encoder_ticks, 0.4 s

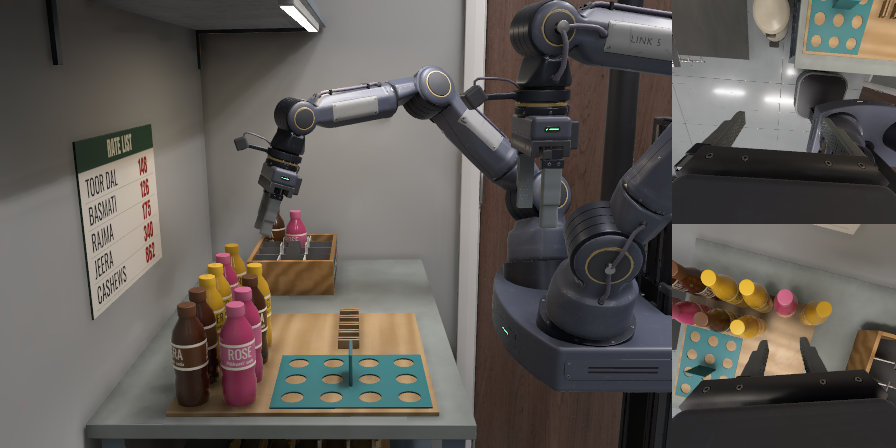R joints -20 51 9 56 -29 65 12, 642 -4 222, 31 11 -95, 34 -94 0, 45. L joints -8 -26 -15 104 -27 98 -10, 218 382 335, 0 0 -100, 0 -100 0, 110. Torso joints 536. Base. Camera 438 1218 510, 5 -97 -23, -100 -5 -2
1819,2628,2146,2682,1721,2787,2186,45,1954,1751,1873,3232,1741,3164,1930,110,536,0,0,2048

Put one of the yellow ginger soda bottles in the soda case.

1749,2733,2159,2555,1718,2815,2166,45,1954,1750,1873,3232,1741,3165,1930,110,536,0,0,2048
